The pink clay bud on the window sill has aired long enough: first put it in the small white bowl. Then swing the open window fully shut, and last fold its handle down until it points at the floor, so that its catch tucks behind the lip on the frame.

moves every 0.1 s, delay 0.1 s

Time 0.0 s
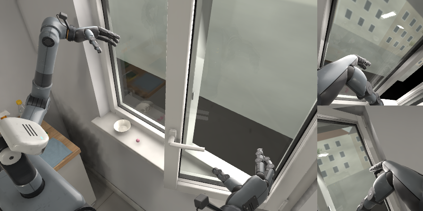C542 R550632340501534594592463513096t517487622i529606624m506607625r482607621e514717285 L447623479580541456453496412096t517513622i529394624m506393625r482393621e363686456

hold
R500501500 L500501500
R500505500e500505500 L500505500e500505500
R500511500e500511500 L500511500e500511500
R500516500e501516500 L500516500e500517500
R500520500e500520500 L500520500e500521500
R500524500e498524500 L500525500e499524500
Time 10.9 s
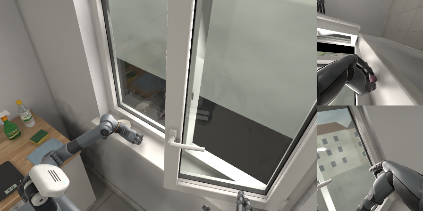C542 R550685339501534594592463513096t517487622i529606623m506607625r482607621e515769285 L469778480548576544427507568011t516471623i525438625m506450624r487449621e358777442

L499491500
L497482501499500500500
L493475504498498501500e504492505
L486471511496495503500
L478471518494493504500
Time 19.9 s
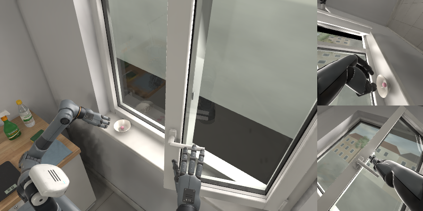C542 R524684364517561577513421560027t560602575i533640601m506653601r478644597e519761288 L421748484533579552411507545023t517473624i525433625m506434625r486434621e332769436

R504503520t500500499
R505504523
R505506523
R504510520
R503515515
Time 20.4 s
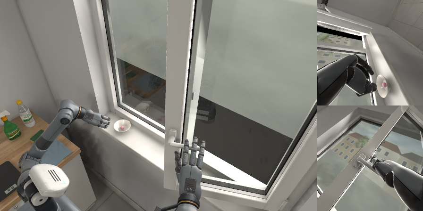C542 R526686374517562577513421560027t558603573i533640601m506653601r478644597e520760288 L421748484533579552411507545023t517473624i525433625m506434625r486434621e332769436

R502517510
R501517506
R501516505499500501500i500500499
R501515504i500497504r500501499
R501513504i499496504
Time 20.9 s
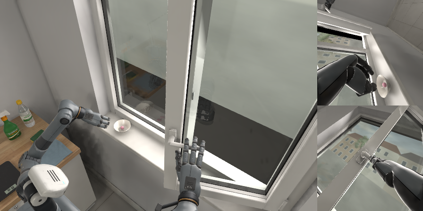C542 R527692378517560578513420558030t558603573i534647592m506653601r478647594e518765288 L421747484533579552411507545023t517473624i525433625m506434625r486434621e332769436

Ri499495506
Ri499494507m500498503r501496505
Ri499492508r501495506
Ri499491509m500497504r501495506
R502509505i499491509r501494507
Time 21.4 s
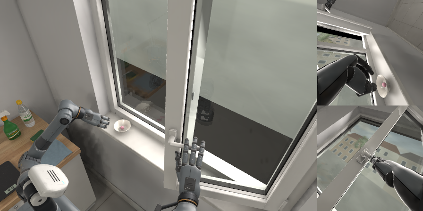C542 R527693378517559579513420558032t558603573i534647591m506656597r478648592e517766288 L421748484533579552411507545023t517473624i525433625m506434625r486434621e332770436

R502507507i499491509m500495507
R502506512497502501500i499493508r501494507
R502506518497504501500m500495506r501494507
R503506526496505501500i499495507r501494506
R504507533496506501500i500498503r501494507
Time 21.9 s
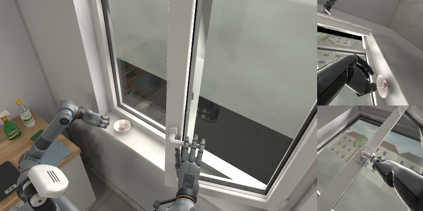C542 R527692382521559578516419557029t558603573i533642595m506655600r478645595e518764288 L421747484533579552411507545023t517473624i525433625m506434625r486434621e332769436

R506508538497508501500i500497504m500496505r501494507
R507508541497510501500i499495505m500495505r501494507
R508508543497510501500i499495506m500495505
R510508543497510501500m500496504
R511509542497509501500m500497503
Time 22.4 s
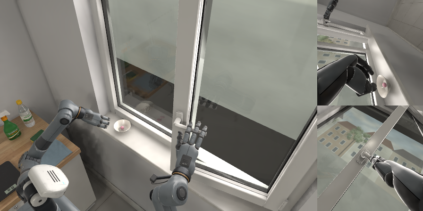C542 R531692400534560573526420554028t558603573i533643596m506652603r478644596e523750290 L421747484533579552411507545023t517473624i525433625m506434625r486434621e332769436

R511509540498509501500i499495506m500497503 L501501502500500500500
R510509536498508501500
R510509531497506500500i499494507m500497503
R509509527497505500500m500498502r501494507e505492524
R507509523497504501500i499494507m500499501
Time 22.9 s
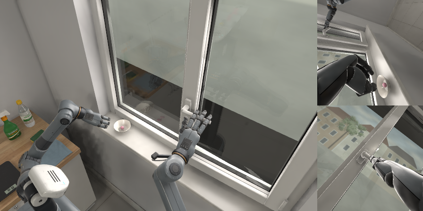C542 R537692416545560566534420549027t558603573i533643596m506651603r478644597e528739303 L421747484533579553411507545023t517473624i525433625m506434625r486434621e332769436

R505509520497503501500
R504510516497502500500i499494507m500500501
R503510513497501500500
R504509512497501501500
R505510513497501501500m500499501
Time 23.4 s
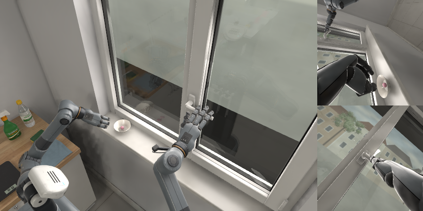C542 R539692421549559564537419546028t558603573i533642597m506652603r478643598e529738311 L421747483533578553411507545023t517473624i525433625m506434625r486434621e332770436

R506511514496501501500
R506511513496501502500
Ri499495505m500501499r501496504
hold
Rm500501498r500497503
Rm500501499 L502502503
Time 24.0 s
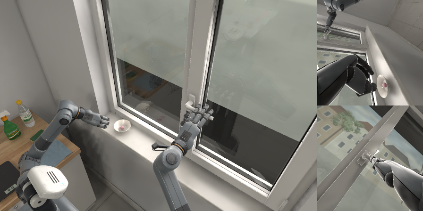C542 R539691423551558564537419545027t558603573i533642597m506652602r478643598e529739314 L421747483533578553411507545023t517473624i525433625m506434625r486434621e332770436

R506512508m500501499
R505514509497500504500
R505517511498500506500i499496505r500497504
R505520514499499508500
R504523516500499509500
R503526518500500511500r501494507
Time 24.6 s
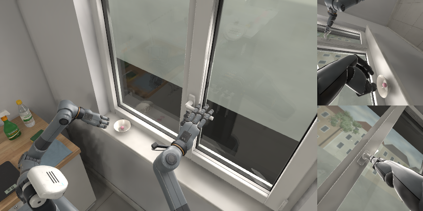C542 R539692424549557565539418542029t558603573i533644595m506654600r478647594e529741315 L421747483533578553411507545023t517473624i525433625m506434625r486434621e332770436

R501529520502499514500i499493508
R498532521504499517500m500496504r501492511
R495533523505499519500r501489514e497517513
R492532524506499520500i499491511m500495506r502488516e495520518
R489531525507498521500i499490511r502486518e494522519 L503503505
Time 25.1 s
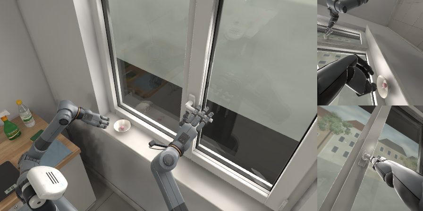C542 R535695428539554575553420530032t558603573i534646592m506656597r477653585e528747320 L421747483533578553411507545023t517473624i525433625m506434625r486434621e332770436

R486529526507497521500m500496506r502485518 L502504506
R484526527506497521500i498489513m500495506r502484519 L501503506
R482524526506496521500i498488513m500494508r502484518
R481521526506495521500m500493509r502483518
R480518526506493522500i498487514m500493509r502483518
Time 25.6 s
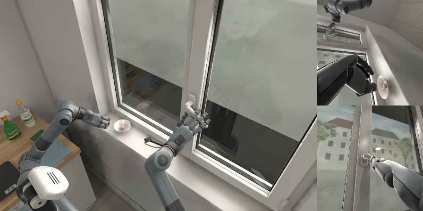C542 R528698432524546585574434515031t558603573i534646592m506656597r478649591e525755329 L422747482533578553411507545023t517473624i525433625m506434625r486434621e332770436

R478516526506492522500i498487514m500491510r502484517
R477514526506492521500i498487513m500491510r502483517e490513518
R477512527506491521500i498487513r502482517
R475509527507491521500i498487513m500493508r502482518
R474507527507490520500r502483517
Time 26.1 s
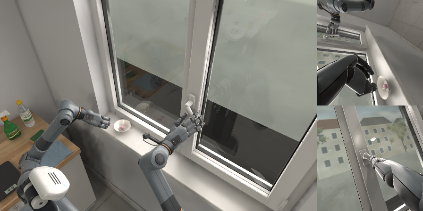C542 R521697436506535594590457510028t558603573i533643596m506653602r478645596e521761338 L422747482532578553411506545023t517473624i525433625m506434625r486434621e332770436

R473505527508489519500r502482517
R473503527508489518500
R473502527508489517500i499490510r502483516
R473501527507489515500i499491509e488509514
R473501526506489512500m500495505
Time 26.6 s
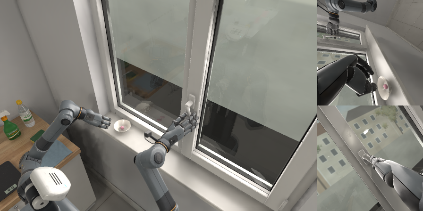C542 R516693438493517598598482511026t558603573i533641599m506651604r478644597e515766346 L423746482532578553411506545023t517473624i525433625m506434625r486434621e332770436

R474501525505490510500i499491509r502484515
R475501524505490508500i499492508m500495504r502483515
R476501524504490506500m500496503
R476500523504490506500i499492508m500498502
R476499522504490506500m500499501
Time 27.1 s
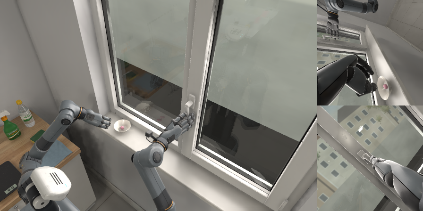C542 R513691440488505599599495512026t558603573i533642597m506649605r478644597e512768350 L423747482532579553411506545023t517473624i525433625m506434625r486434621e332770436

R475499523504490505500i499492508m500499501
R474499523503490504500m500499501
R474499523503490504500
R474498522503490503500
R475499522503490502500m500499502
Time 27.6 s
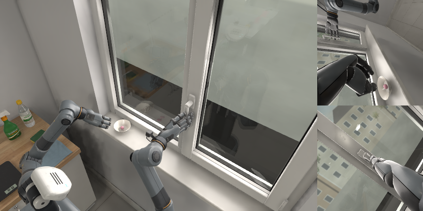C542 R511690441486499599599502514028t558603573i533643596m506651603r478644596e509769352 L423747482532579553411506545023t517473624i525433625m506434625r486434621e332770436

R476499522
hold
hold
R480500517r502482517
R486501512
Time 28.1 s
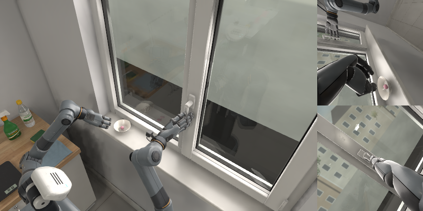C542 R511689441486497599599503515029t558603573i533643596m506654601r478645596e508769353 L423747482532579553411506545023t517473624i525433625m506434625r486434621e332770436

R497503502499491498500r502482517e507505485
R506503492496492495500
R508498480494494493500m500500499
R506491469494496492500i499495505m500502498r501488510
R499482462494498491500i500504497m500502497r501494505
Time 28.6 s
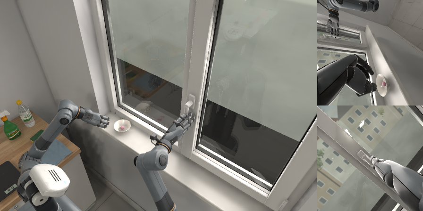C542 R513690437479504598598498521023t558603573i532635604m506650604r479632609e513769346 L420748484532579553411507544023t517473624i525433625m506434625r486434621e331770436

R492476461493500491500i501507493r500501499e516476491 L502499498
R489476467493500492500i501505494r499512489e515472494 L501499499
R489479474494500493500i500502497r498514487
R492484483496499495500t499500501i500501499r499511490
R495491490497499497500i501505494r499508492 L500500500
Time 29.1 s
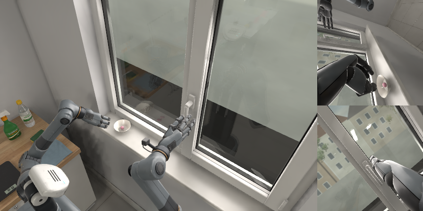C542 R509679418480520596596485523026t559603573i533638602m506652601r479639603e520758342 L421747484533579552411507545023t517473624i525433625m506434625r486434621e332769436

R498496495
R499498499500500499500 L500500500
hold
R499500501i500500499
L499500500
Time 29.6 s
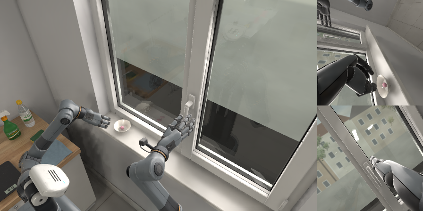C542 R508677416480522596596483524027t558603574i533641600m506652601r478644597e521755342 L422748484533579552411507545023t517473624i525433625m506434625r486434621e332769436

hold
Ri501504495
hold
hold
hold
hold
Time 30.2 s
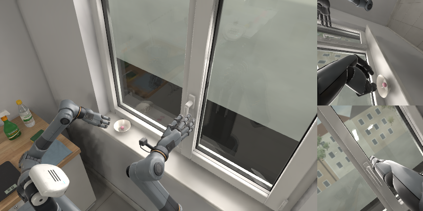C542 R508677416480522596596483524027t558603574i533640600m506652601r478644597e521755342 L421748484533579552411507545023t517473624i525433625m506434625r486434621e332769436

hold
hold
hold
hold
hold
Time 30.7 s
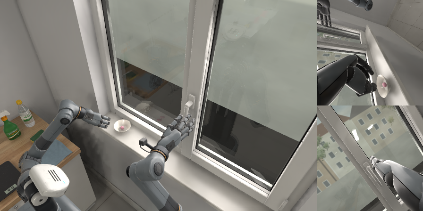C542 R508677416480522596596483524027t558603574i533640600m506652601r478644597e521755342 L421748484533579552411507545023t517473624i525433625m506434625r486434621e332769436

hold
hold
hold
hold
hold
hold
hold
hold
hold
hold
hold
hold
hold
hold
hold
hold
hold
hold
hold
hold
hold
hold
hold
hold
hold
Ri500500499
hold
Ri500500499
Ri501504495
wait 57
Ri500500499
hold
Ri500500499
Ri501504495
hold
hold
hold
hold
hold
hold
hold
hold
hold
hold
hold
hold
hold
hold
hold
hold
hold
hold
hold
hold
hold
hold
hold
hold
hold
hold
hold
hold
hold
hold
hold
hold
hold
hold
hold
hold
hold
hold
hold
hold
hold
hold
hold
hold
hold
hold
hold
hold
hold
hold
done
